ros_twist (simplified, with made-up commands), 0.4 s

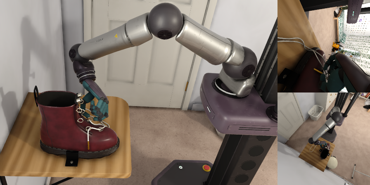R 570 108 101, 29 68 -67, -95 26 -14, 4, tips 18 33 107, 18 61 108, 6 44 74, -10 40 66, -22 39 60. Base. Camera 507 815 748, -10 -80 -59, -99 5 11

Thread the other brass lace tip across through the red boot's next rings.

twist: {linear: {x: 0.003, y: 0.011, z: -0.010}, angular: {x: 0.00, y: 0.00, z: 0.00}}
gripper: {position: 0.005}
thumb: {thumb_x: 0.000, thumb_y: 0.000, thumb_z: 0.000}
index: {index_x: 0.000, index_y: 0.000, index_z: 0.000}
middle: {middle_x: 0.000, middle_y: 0.000, middle_z: 0.000}
ring: {ring_x: 0.000, ring_y: 0.000, ring_z: 0.000}
little: {little_x: 0.000, little_y: 0.000, little_z: 0.000}
cmd_vel: {linear: {x: 0.000, y: 0.000}, angular: {z: 0.000}}
